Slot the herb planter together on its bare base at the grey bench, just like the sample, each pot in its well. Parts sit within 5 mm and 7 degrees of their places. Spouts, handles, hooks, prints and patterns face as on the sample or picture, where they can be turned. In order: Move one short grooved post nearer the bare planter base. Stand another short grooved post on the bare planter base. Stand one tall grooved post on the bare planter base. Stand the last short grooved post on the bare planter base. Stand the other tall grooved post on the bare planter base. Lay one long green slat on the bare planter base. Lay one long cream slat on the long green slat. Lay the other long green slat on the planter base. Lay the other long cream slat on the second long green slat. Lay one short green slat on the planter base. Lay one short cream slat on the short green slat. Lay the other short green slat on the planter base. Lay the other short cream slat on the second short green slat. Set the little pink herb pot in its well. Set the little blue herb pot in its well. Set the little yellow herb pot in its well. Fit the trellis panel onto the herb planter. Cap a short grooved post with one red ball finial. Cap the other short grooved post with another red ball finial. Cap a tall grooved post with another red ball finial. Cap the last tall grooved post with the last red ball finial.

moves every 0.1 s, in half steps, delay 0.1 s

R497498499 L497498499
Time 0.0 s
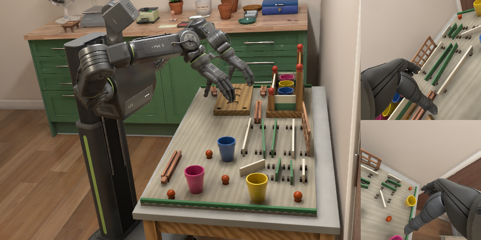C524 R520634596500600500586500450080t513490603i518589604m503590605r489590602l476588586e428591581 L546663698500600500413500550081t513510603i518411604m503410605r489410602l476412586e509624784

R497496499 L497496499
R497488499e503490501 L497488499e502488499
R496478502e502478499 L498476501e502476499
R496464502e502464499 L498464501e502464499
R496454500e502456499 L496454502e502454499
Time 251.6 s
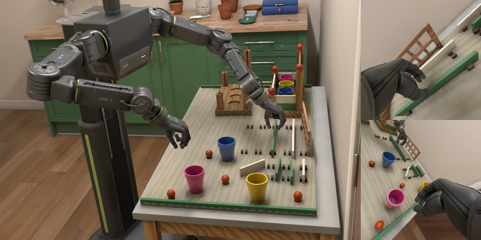C524 R484663572500600500599500516006t512530604i520549605m505549606r492534555l482533550e390596565 L576700662500600500403500523024t513479605i520443606m506443606r492466555l482467550e529627734

hold
hold
hold
L500510500
L500524500
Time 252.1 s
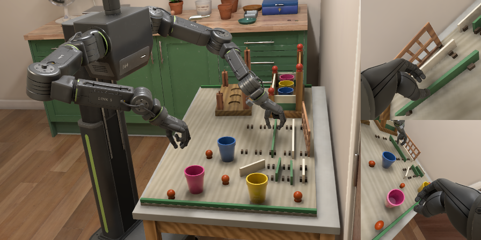C524 R484663572500600500599500516006t512530604i520549605m505549606r492534555l482533550e390596565 L576700662500600500403500523024t513479605i520443606m506443606r492466555l482467550e529627734

L497536499502500499500
L498540501e494516477
L498534501
L499526503
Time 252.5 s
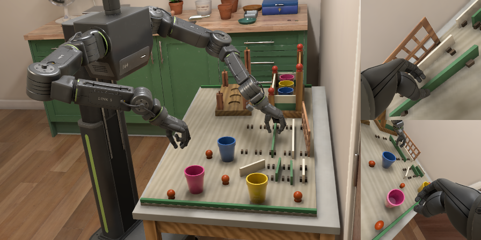C524 R484663572500600500599500516006t512530604i520549605m505549606r492534555l482533550e390596565 L576706662500600501403500523024t513479605i520443606m506443606r492466555l482467550e528629732

L499516503
hold
hold
hold
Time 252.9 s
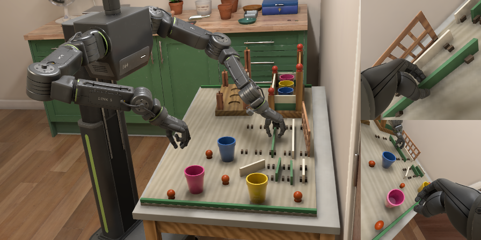C524 R484663572500600500599500516006t512530604i520549605m505549606r492534555l482533550e390596565 L576709662500600501403500523024t513479605i520443606m506443606r492466555l482467550e527631730

hold
hold
hold
L498496501
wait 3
Lt500492500i498506500m498506500
Lt501490500i498509500m498511500
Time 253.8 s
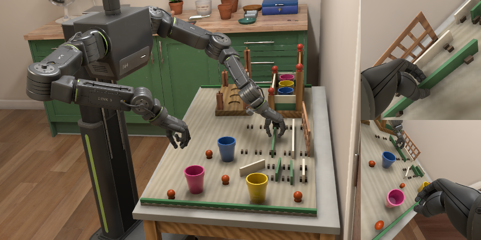C524 R484663572500600500599500516006t512530604i520549605m505549606r492534555l482533550e390596565 L576709662500600501403500523024t513479605i520443606m506443606r492466555l482467550e527631730

Li498510499
Li499509498m499506499
hold
Lt500496499i500505499m500504499
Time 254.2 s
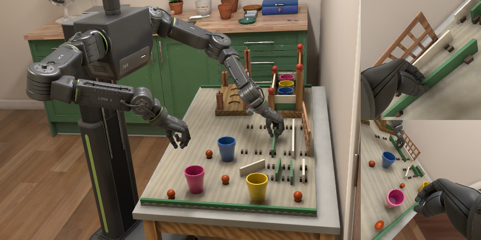C524 R484663572500600500599500516006t512530604i520549605m505549606r492534555l482533550e390596565 L576709662500600501403500523006t514471605i518453605m504453606r492466555l482467550e527631730

Lt500494497i500507498m500505498
Lt500492496i500509497m500505498
Lt500490495i499510497
Lt500487495i499510497m501503499
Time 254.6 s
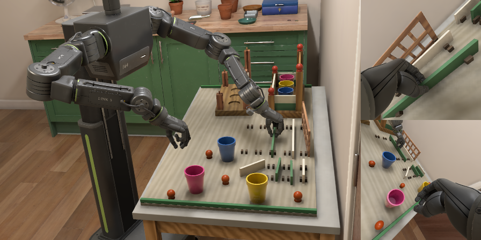C524 R484663572500600500599500516006t512530604i520549605m505549606r492534555l482533550e390596565 L576709662500600501403500523004t513472605i518456605m503455605r492466555l482467550e527631730

Lt500484495i498510496m501502499
hold
hold
L497480503
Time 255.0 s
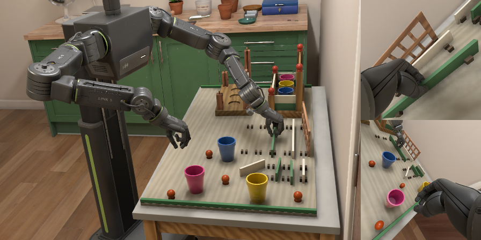C524 R484663572500600500599500516006t512530604i520549605m505549606r492534555l482533550e390596565 L576709662500600501403500523003t512472604i516456605m504455605r492466555l482467550e527631730

L497460503
L499444503
L499442503
L498456501i503499499m499499500
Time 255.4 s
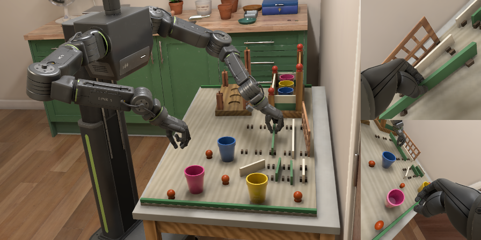C524 R484663572500600500599500516006t512530604i520549605m505549606r492534555l482533550e390596565 L576702662500600501403500523003t512471604i516456605m504455605r492466555l482467550e529627733

L499478503i504496500
Li504497500
Lt501490496i502505497m500504498
Lt500493498i499511495m501507497
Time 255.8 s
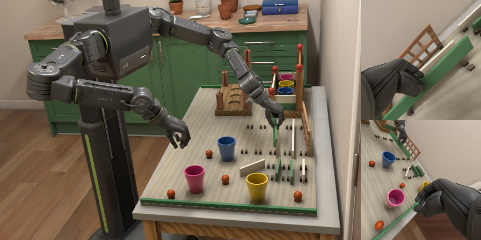C524 R484663572500600500599500516006t512530604i520549605m505549606r492534555l482533550e390596565 L576699662500600501403500523004t513466603i520449606m502450606r492466555l482467550e529626734

L497494503t500494499i498510496m501508497
L492478510498500501500
L485456520494502501500e508472536
L477426537489506501500
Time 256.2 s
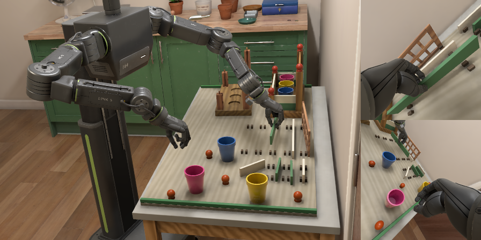C524 R484663572500600500599500516006t512530604i520549605m505549606r492534555l482533550e390596565 L575697663500600500403500523004t512470605i520453604m503453606r492466555l482467550e530625737

L470406549484510499500
L469392561476514500500
L469392565470518501500
L474396567464520503500
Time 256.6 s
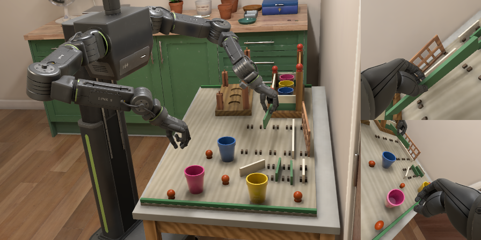C524 R484663572500600500599500516006t512530604i520549605m505549606r492534555l482533550e390596565 L571683669501600491404503528004t512470605i520454604m503453606r492466555l482467550e529618751

L476402568461522502500
L480408571460522505500
L481414573460524505500
L482418581461524507500
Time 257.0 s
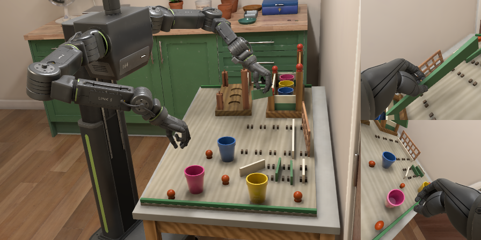C524 R484663572500600500599500516006t512530604i520549605m505549606r492534555l482533550e390596565 L567665681497595470408509539004t512470605i520454604m503453606r492466555l482467550e522609773

L486420588461522507500
L489424595465518505500
L492430601468516502500
L493438609472510497500
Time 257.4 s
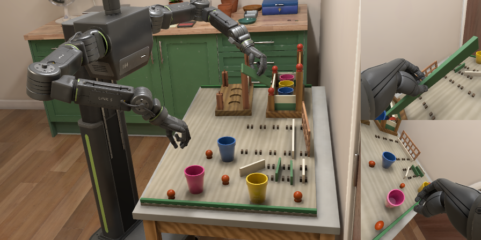C524 R484663572500600500599500516006t512530604i520549605m505549606r492534555l482533550e390596565 L564650697486585449414516549004t512470605i520454604m503453606r492466555l482467550e505598792

L493446618480506494500
L490462626490500492500e416478548
Re500502500 L486480628499496489500e414488542
L480500628509490487500
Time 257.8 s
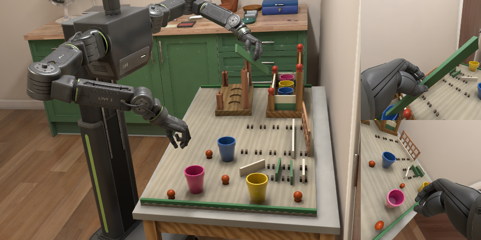C524 R484663572500600500599500516006t512530604i520549605m505549606r492534555l482533550e390596565 L563641715487579441416523550004t512470605i520454604m503453606r492466555l482467550e494594799

L474516625519484484500
L469528614526480484500
L464538603530476484500
L462546588533474485500
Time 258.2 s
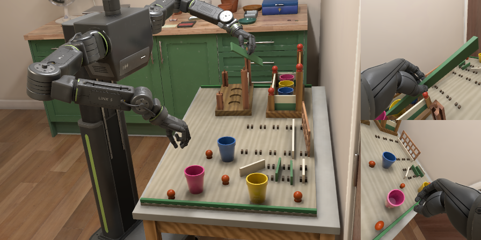C524 R484663573500600500599500516006t512530604i520549605m505549606r492534555l482533550e390597565 L559644737499585447415527545004t512470605i520454604m503453606r492466555l482467550e478591805

L457550579535474486500
L454554572536476488500
L447556566537476489500
L441564563535476490500
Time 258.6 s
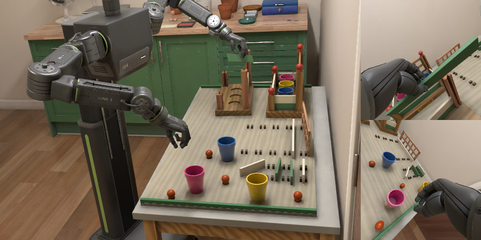C524 R484663573500600500599500516006t512530604i520549605m505549606r492534555l482533550e390597564 L553653753514593467411526536004t512470605i520454604m503453606r492466555l482467550e470581805

L434570562535478490500e549430468
L426576563530480493500
L420576561525482497500
L427568552517488499500
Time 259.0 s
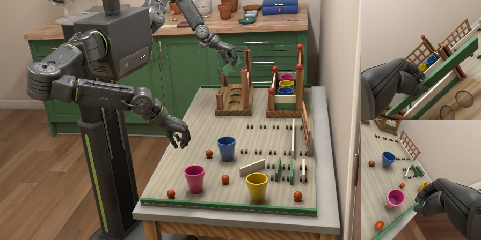C524 R484663572500600500599500516006t512530604i520549605m505549606r492534555l482533550e390596564 L541667766524597492407525528004t512470605i520454604m503453606r492466555l482467550e477568800

L443552538511492499500
L464532523
L483514510503498501500
L493504503503500501500
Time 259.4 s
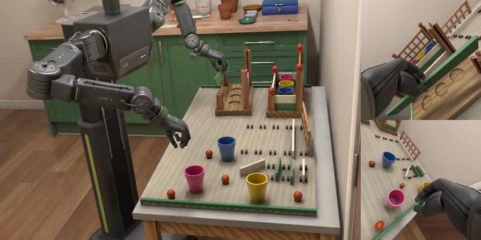C524 R484663573500600500599500516006t512530604i520549605m505549606r492534555l482533550e391596564 L531676772525597499406524525004t512470605i520454604m503453606r492466555l482467550e479571800

hold
hold
L499508498502494504500
L499518498506486508500
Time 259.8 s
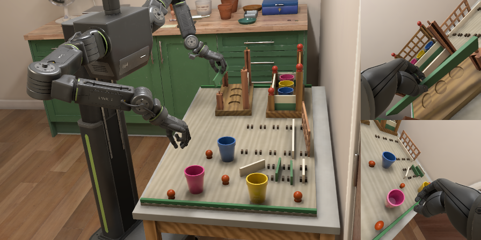C524 R484663572500600500599500516006t512530604i520549605m505549606r492534555l482533550e391596564 L531676772524597500406523525004t512470605i520454604m503453606r492466555l482467550e479570800

L499526498507480510500
L497526499507480510500
L497520499505486506500
L497512499
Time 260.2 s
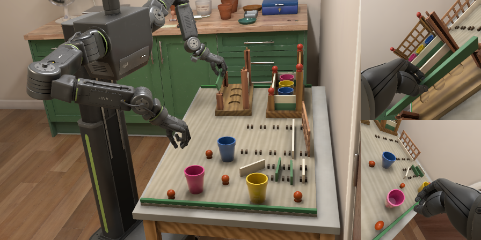C524 R484663572500600500599500516006t512530604i520549605m505549606r492534555l482533550e391596564 L531680772519598505403518516004t512470605i520454604m503453606r492466555l482467550e484573800

L496508502
L496506502
L498506501
hold
